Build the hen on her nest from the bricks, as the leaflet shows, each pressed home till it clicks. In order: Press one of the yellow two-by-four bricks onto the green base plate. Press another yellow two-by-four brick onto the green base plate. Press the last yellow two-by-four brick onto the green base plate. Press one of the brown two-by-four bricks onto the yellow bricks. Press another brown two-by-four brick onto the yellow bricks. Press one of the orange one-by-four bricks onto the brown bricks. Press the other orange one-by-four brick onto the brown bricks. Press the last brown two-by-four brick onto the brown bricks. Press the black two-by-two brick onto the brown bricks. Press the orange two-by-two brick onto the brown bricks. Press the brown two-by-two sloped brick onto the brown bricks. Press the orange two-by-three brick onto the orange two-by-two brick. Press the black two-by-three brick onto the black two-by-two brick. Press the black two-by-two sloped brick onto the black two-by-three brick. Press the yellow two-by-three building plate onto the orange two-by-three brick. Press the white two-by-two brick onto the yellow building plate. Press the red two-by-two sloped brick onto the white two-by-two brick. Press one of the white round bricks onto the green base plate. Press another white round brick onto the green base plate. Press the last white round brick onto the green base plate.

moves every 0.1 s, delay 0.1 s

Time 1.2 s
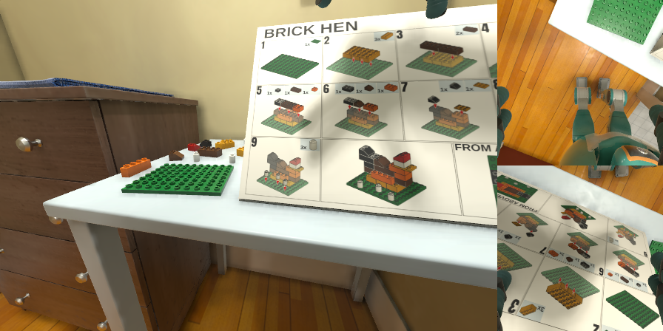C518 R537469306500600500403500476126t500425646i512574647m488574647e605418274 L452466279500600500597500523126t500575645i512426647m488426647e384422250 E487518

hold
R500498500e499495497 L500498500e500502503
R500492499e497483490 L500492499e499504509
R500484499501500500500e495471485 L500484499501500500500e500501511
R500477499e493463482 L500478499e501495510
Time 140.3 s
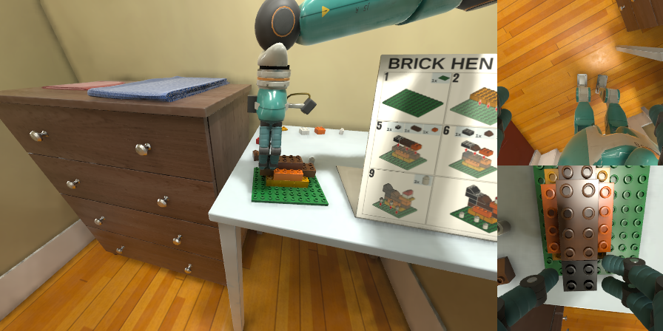C532 R509546332498600499496499400040t500471645i512528646m488528646e582471331 L433466243500600500570500572126t500575645i512426647m488426647e393438187 E454532

Re494480502
Re494482502
Re494483502
Re492483502
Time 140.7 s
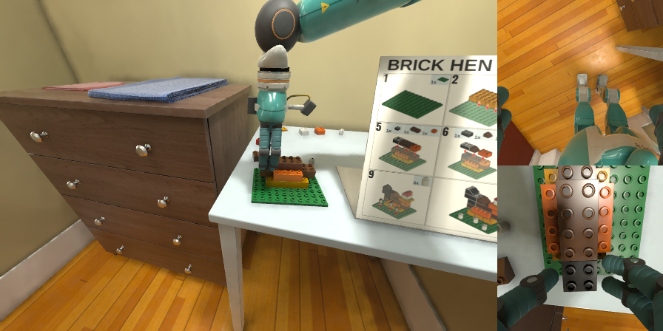C532 R509546331498600499496499400040t500471645i512528646m488528646e580464332 L433467243500600500570500572126t500575645i512426647m488426647e394438187 E454532

R500500500e494484501
Re492485501
Re494485500
R501502500500499499500e492487501
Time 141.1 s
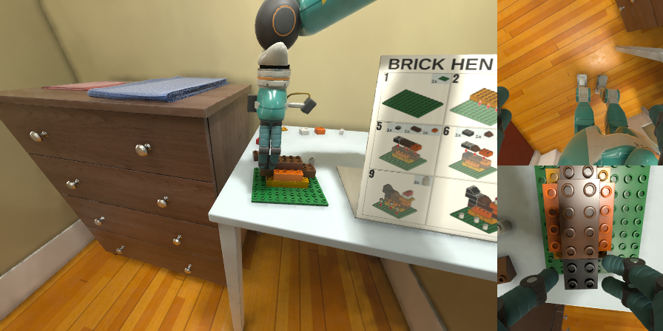C532 R509546332498600499496499400040t500471645i512528646m488528646e577456333 L433467243500600500570500572126t500575645i512426647m488426647e394438187 E454532

Re492484500
Re490486501
R500499500e492483499
Re490484499
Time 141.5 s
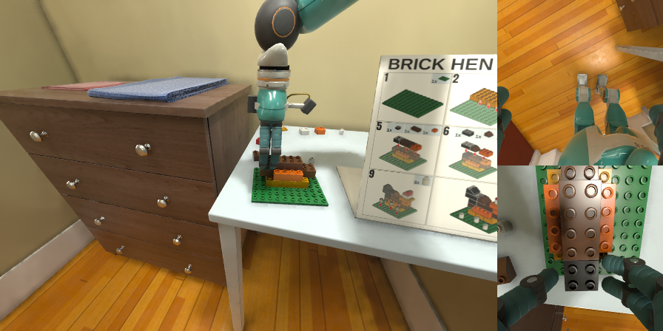C532 R509546332498600499496499400040t500471645i512528646m488528646e574450333 L433467243500600500570500572126t500575645i512426647m488426647e394438187 E454532

Re489483499
Re488485500
Re488484499
R500499501e487483498
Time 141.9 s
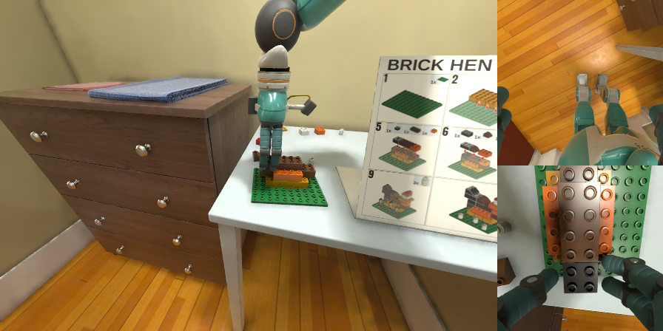C532 R509547331498600499496499400040t500471645i512528646m488528646e569443333 L433467243500600500570500572126t500575645i512426647m488426647e394438187 E454532

Re487482497
hold
hold
hold
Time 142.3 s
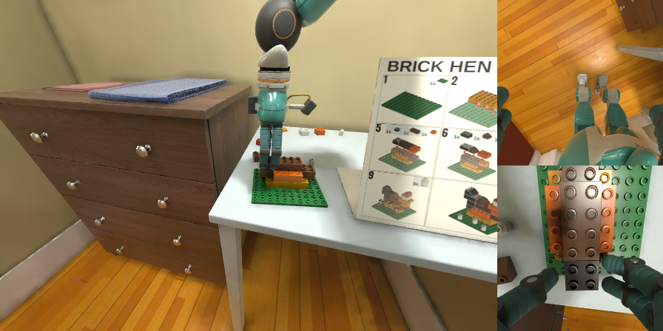C532 R509547331498600499497499400040t500471645i512528646m488528646e565438332 L433467243500600500570500572126t500575645i512426647m488426647e394439187 E454532

hold
hold
R501488501e510500498
R503477504500499500500e522500495
R511472514500494499500e534504494
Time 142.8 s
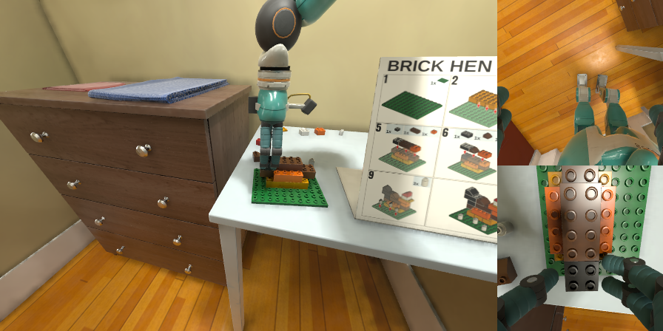C532 R509545332498600499496499400040t500471645i512528646m488528646e566437331 L433467243500600500570500572126t500575645i512426647m488426647e394438187 E454532

R520472527500487499500t500499500i500501500m500501500e538508491
R529486537500481498500
R533497543501478498500t500499500
R533504544501475497500
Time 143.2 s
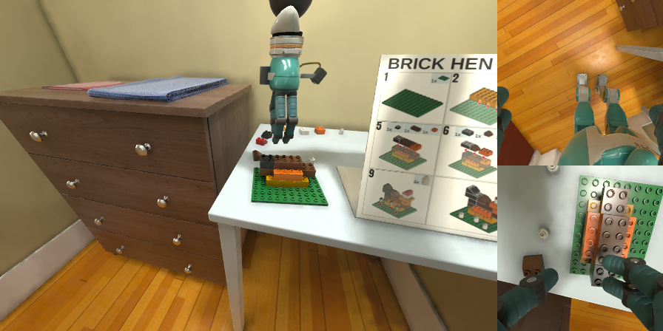C532 R517534342500600499514499401041t500470645i512529646m488528646e580439328 L433467243500600500570500572126t500575645i512426647m488426647e393438187 E454532

R533505544501472497500
R532506543501471497500
R532506542502470498500
R531506541502469498500
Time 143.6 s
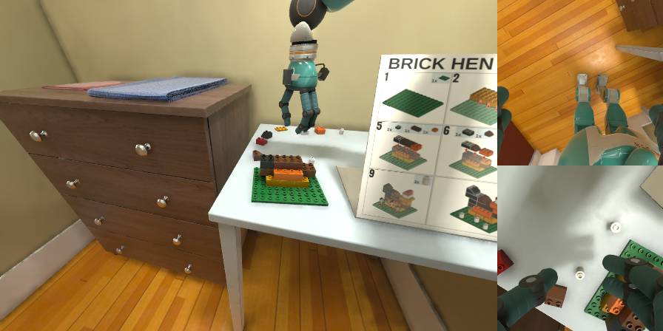C532 R533536363504600501555499417042t500470645i512529646m488529646e586443326 L433467243500600500570500572126t500575645i512426647m488426647e393438187 E454532

R531505541502469498500
R531505541503469498500e498502501
R531505541503470499500
R532505541503471499500
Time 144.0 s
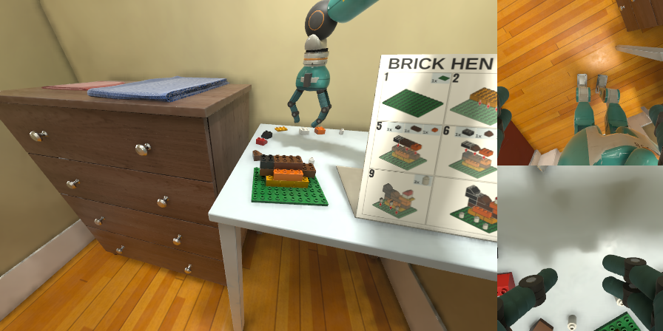C532 R545538379504600506583500444042t500470645i512529646m488529646e585444327 L433467243500600500570500572126t500575645i512426647m488426647e393438187 E454532

R533507542503471499500
R533506544503472499500
R533507543502474499500
R530509538502479500500
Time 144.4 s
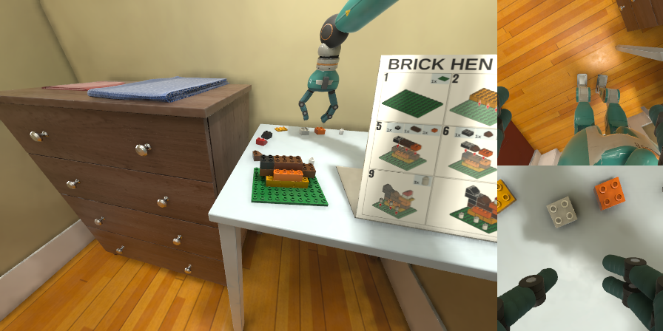C532 R559541397502599511599500483042t500470645i512529646m488529646e582449330 L433467243500600500570500572126t500575645i512426647m488426647e393438187 E454532

R526511534502484500500
R519513526502489500500
R512517515501493500500
R507515507
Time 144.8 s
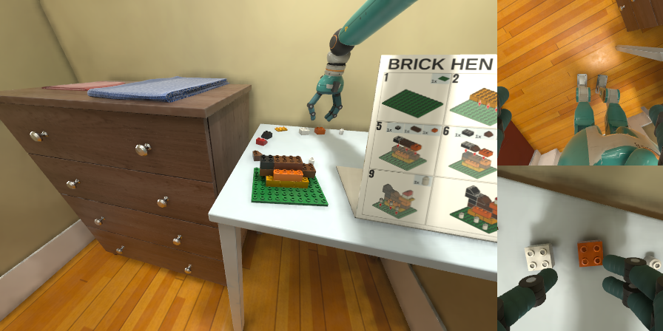C532 R570545412498599513600501508042t500470645i512529646m488529646e574462334 L433467243500600500570500572126t500575645i512426647m488426647e393438187 E454532

R502507503501499499500
R500501501
hold
hold
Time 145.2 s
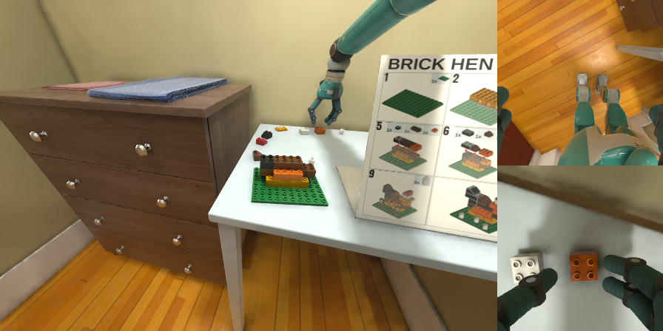C532 R571549414499599514599500511042t500470645i512529646m488529646e572467335 L433467243500600500570500572126t500575645i512426647m488426647e394438187 E454532

R503507499
R504514498500501500500
R503518498
R501516500
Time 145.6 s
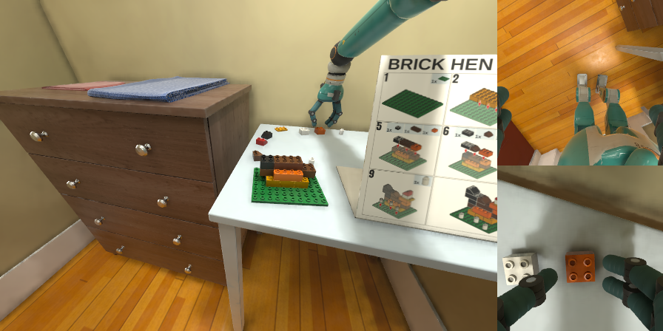C532 R572552413499599514600500510042t500470645i512529646m488529646e572469335 L433467243500600500570500572126t500575645i512426647m488426647e394438187 E454532

R500509500
hold
hold
Rt500504500i500496500m500496500
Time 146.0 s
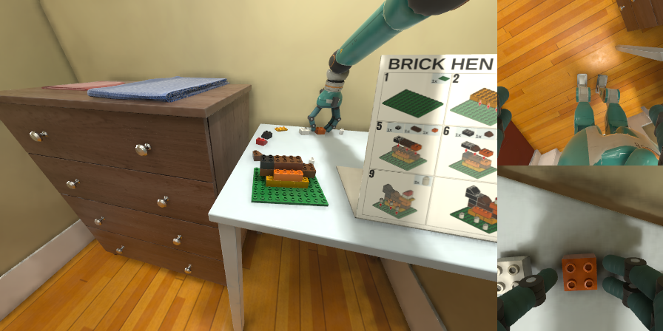C532 R572556413499599514600500510042t500470645i512529646m488529646e571472335 L433467243500600500570500572126t500575645i512426647m488426647e394438187 E454532

Rt500512500i500488500m500488500
hold
Rt500507498i500494499m500494499
Rt500518492i500487495m500487495
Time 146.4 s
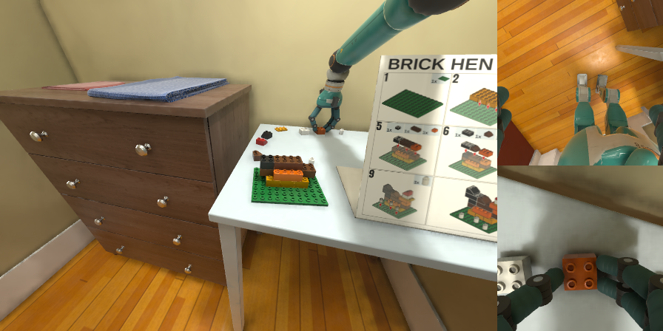C532 R572556413499599514600500510028t500477646i512522647m488522647e571472335 L433467243500600500570500572126t500575645i512426647m488426647e394438187 E454532

Rt500528486i500479491m500479491
Rt500529485i500478490m500477490
Rt500529485i500476490m500476490
Rt500529486
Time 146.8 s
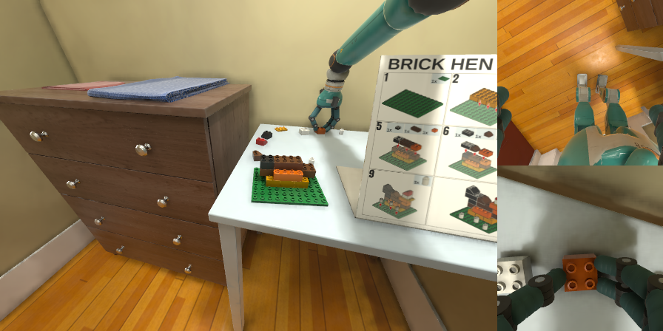C532 R572556413499599514600500510025t500479644i512521646m488521646e571472335 L433467243500600500570500572126t500575645i512426647m488426647e394438187 E454532

Rm500475490
hold
R500499500
R499489498
R496479494
R491478485500496500500
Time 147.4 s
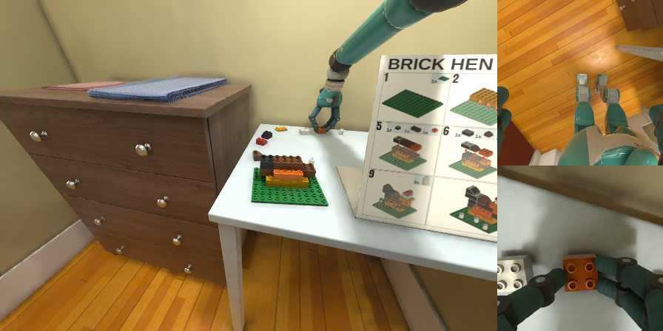C532 R572553412499599514600500510025t500479644i512521646m488521646e574466334 L433467243500600500570500572126t500575645i512426647m488426647e394438187 E454532

R486483475500491500500
R482487468500488500500
R477490461500484500500
R473493454500479499500
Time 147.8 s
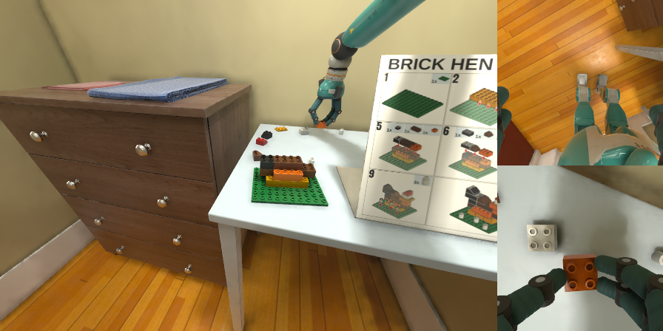C532 R565546401497599515597499523025t500479644i512521646m488521646e586452329 L433467243500600500570500572126t500575645i512426647m488426647e394438187 E454532

R471494451500475499500
R471494451500473499500
R472495452500472499500
R473495453500471500500
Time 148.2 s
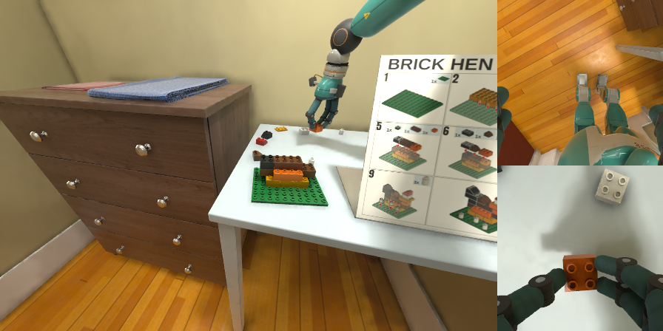C532 R555544383495599515585497552025t500479644i512521646m488521646e594447323 L433467243500600500570500572126t500575645i512426647m488426647e393438187 E454532

R473495453500471500500
R473494453500472500500
R473494452500472499500
R475493452500473499500
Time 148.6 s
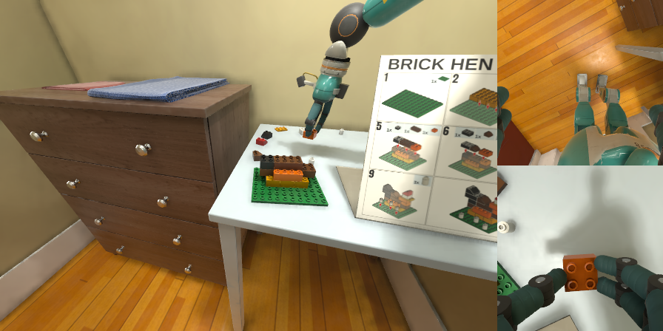C532 R543541363490599513556495583025t500479644i512521646m488521646e599444318 L433467243500600500570500572126t500575645i512426647m488426647e393438187 E454532

R480491453500476500500
R485489457500480501500
R491490467500486500500
R496491475500490500500
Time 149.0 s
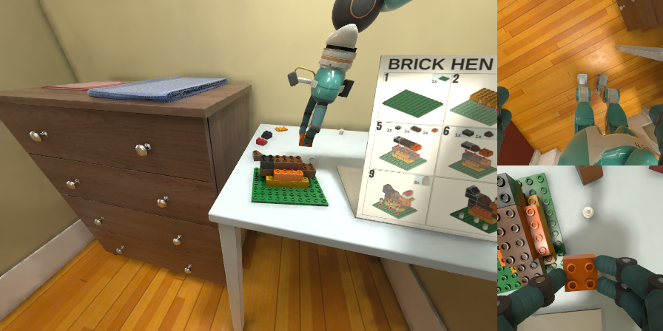C532 R534537341486599509520493598025t500479644i512521646m488521646e603442314 L433467243500600500570500572126t500575645i512426647m488426647e394438187 E454532

R499493476500492500500
R500496475500492500500t500528487
R500505481499494500500
R500512489
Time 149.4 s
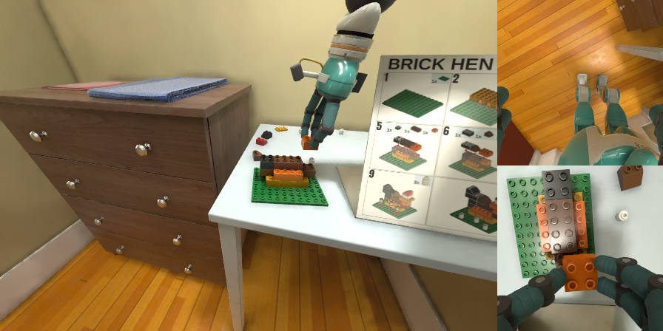C532 R533535331485599508508493599025t500479644i512521646m488521646e605442312 L433467243500600500570500572126t500575645i512426647m488426647e394438187 E454532

R499509496
R500503499
hold
hold
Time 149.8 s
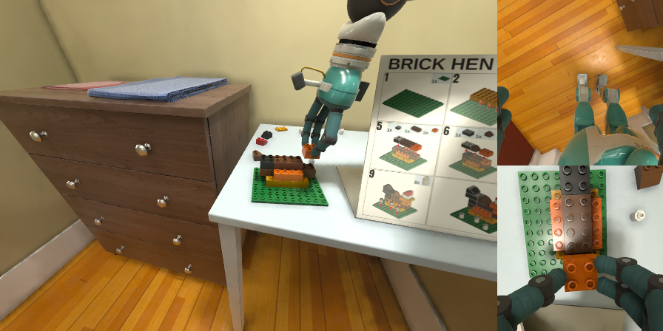C532 R533538329485599507507494600025t500479644i512521646m488521646e604442313 L433467243500600500570500572126t500575645i512426647m488426647e394438187 E454532

R502504500500500501500
R503508501500501501500
R502510501
R500511500
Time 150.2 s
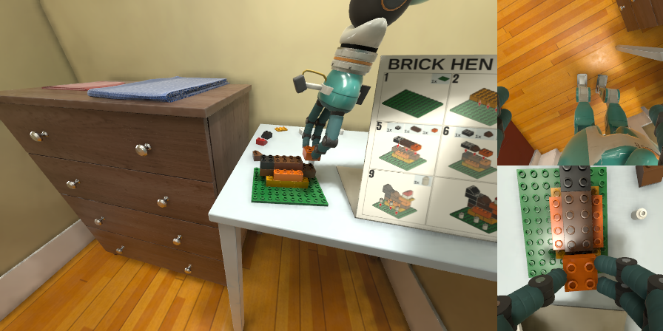C532 R534539329485599507508494600025t500479644i512521646m488521646e605442313 L433467243500600500570500572126t500575645i512426647m488426647e394438187 E454532

R499510500
R498508500
R499507500
R500506500
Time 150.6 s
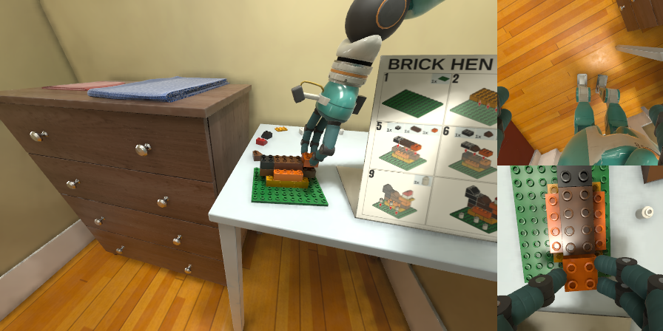C532 R533544329484598508508494599025t500479644i512521646m488521646e602443316 L433467243500600500570500572126t500575645i512426647m488426647e394438187 E454532

R500504500
hold
hold
R500505499
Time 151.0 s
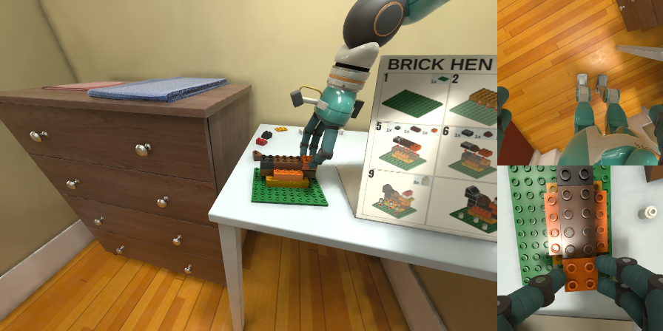C532 R533545329485598508508493599025t500479644i512521646m488521646e602444316 L433467243500600500570500572126t500575645i512426647m488426647e394438187 E454532

R501509499499500500500
R501511499
R501510498
R501512498
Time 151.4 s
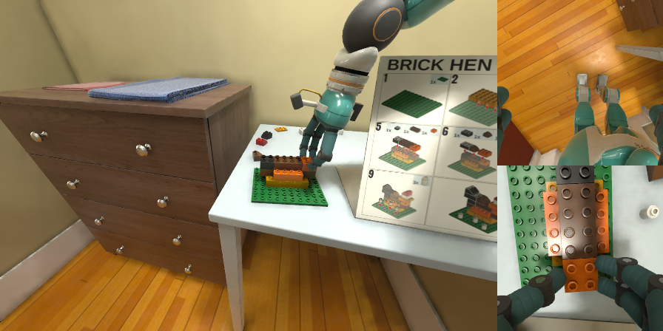C532 R533546330484598508508494599025t500480644i512522646m488521646e601444317 L433467243500600500570500572126t500575645i512426647m488426647e394438187 E454532

R501512498
R501512498
hold
hold
R501505500
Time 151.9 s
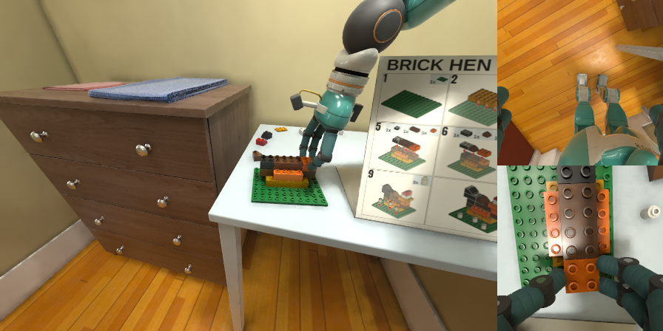C532 R533546329484598508508493599025t500481643i512522646m488522646e601444317 L433467243500600500570500572126t500575645i512426647m488426647e393439187 E454532

R500499501t500521491i500481494m500481494
R500498500t500508498i500493499m500493499
Rt500500499i500501500m500501500
Rt500499500i500502500m500502500
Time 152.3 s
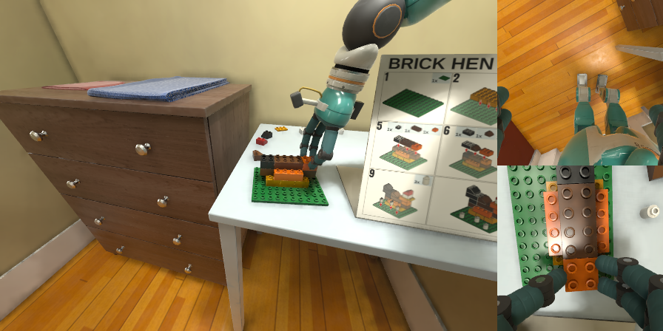C532 R533545329485599507508494600026t500479644i512522646m488522646e602444316 L433467243500600500570500572126t500575645i512426647m488426647e393438187 E454532

Rt500498499i500503499m500503499
Rt500498500i500503500m500503500
Rm500502500
R500498500t500498500
R500490501t500497501i500501500m500501500
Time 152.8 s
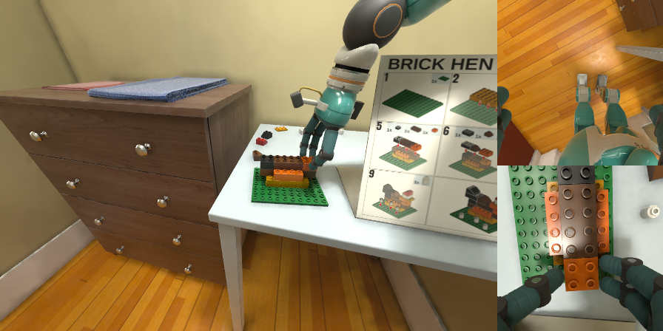C532 R533545329484599507508494600033t500476644i512526646m488526646e602444316 L433467243500600500570500572126t500575645i512426647m488426647e394438187 E454532

R498481503t500496501i500501500m500502500
R490476511500498499500t500496501i500501500
R480477520499496497500t500496501i500502500m500502500
R469490530498494495500
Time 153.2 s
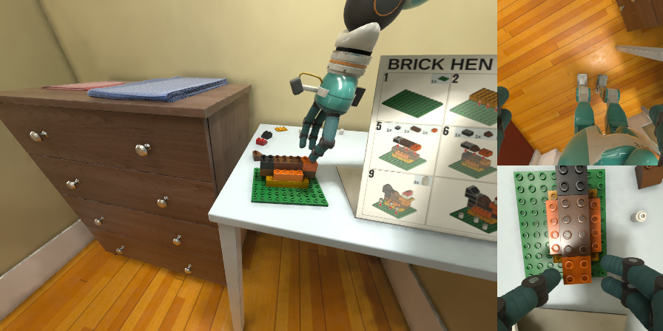C532 R531537332485599507506494600039t500472645i512527646m488528646e601443316 L433467243500600500570500572126t500575645i512426647m488426647e393438187 E454532

R462505538498493494500
R460513541498492493500e446514536
R460515540498491493500e442514531
R464518536499492494500
